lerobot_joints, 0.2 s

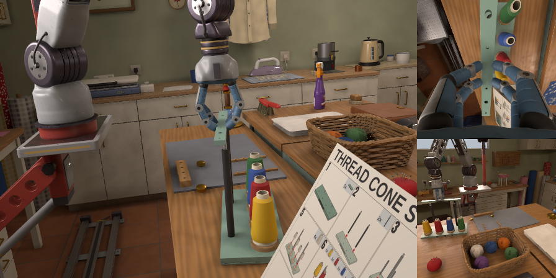R joints 38 27 112 1 41 -29, 620 -309 258, 1 0 -100, 99 -15 1, 15, tips 18 -14 146, 18 17 146, -18 16 146, -18 -16 146. Torso joints 523. Base. Camera 500 -1141 458, 10 96 -27, 99 -13 -8
{"j1.pos": 37.5, "j2.pos": 26.8, "j3.pos": 111.7, "j4.pos": 0.5, "j5.pos": 41.0, "j6.pos": -29.5, "grip.pos": 12, "thumb_x.pos": 18.4, "thumb_y.pos": -13.9, "thumb_z.pos": 146.0, "index_x.pos": 18.4, "index_y.pos": 17.4, "index_z.pos": 146.0, "middle_x.pos": -18.4, "middle_y.pos": 15.7, "middle_z.pos": 145.9, "ring_x.pos": -18.4, "ring_y.pos": -15.6, "ring_z.pos": 145.6, "t1.pos": 523.5, "forward.pos": 0.0, "left.pos": 0.0, "turn_left.pos": 0.0}

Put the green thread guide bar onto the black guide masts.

{"j1.pos": 37.2, "j2.pos": 27.9, "j3.pos": 110.8, "j4.pos": 0.5, "j5.pos": 40.7, "j6.pos": -30.2, "grip.pos": 0, "thumb_x.pos": 18.3, "thumb_y.pos": 12.1, "thumb_z.pos": 131.8, "index_x.pos": 18.4, "index_y.pos": -20.6, "index_z.pos": 123.6, "middle_x.pos": -18.4, "middle_y.pos": -21.5, "middle_z.pos": 123.6, "ring_x.pos": -18.4, "ring_y.pos": 21.2, "ring_z.pos": 123.4, "t1.pos": 523.5, "forward.pos": 0.0, "left.pos": 0.0, "turn_left.pos": 0.0}
